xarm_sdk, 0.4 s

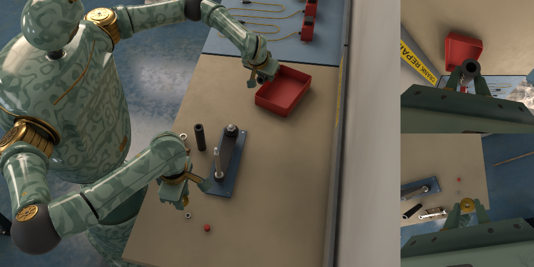R 448 -229 1080, 1 0 -100, -2 -100 0, 33. L 578 319 1005, 14 39 -91, -94 35 1, 31. Base. Camera 705 -656 1955, -24 57 -78, 96 25 -11
right.set_servo_cartesian([448.3, -229.3, 1079.9, -179.7, -0.4, -1.2])
right.set_gripper_position(254)
left.set_servo_cartesian([577.7, 319.4, 1004.5, 179.5, 24.6, -110.4])
left.set_gripper_position(240)
base.move(0.0, 0.0, 0.0)

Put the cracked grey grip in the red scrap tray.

right.set_servo_cartesian([448.1, -229.3, 1080.1, -179.7, -0.4, -1.2])
right.set_gripper_position(177)
left.set_servo_cartesian([596.5, 387.1, 942.3, 179.7, 34.8, -113.0])
left.set_gripper_position(167)
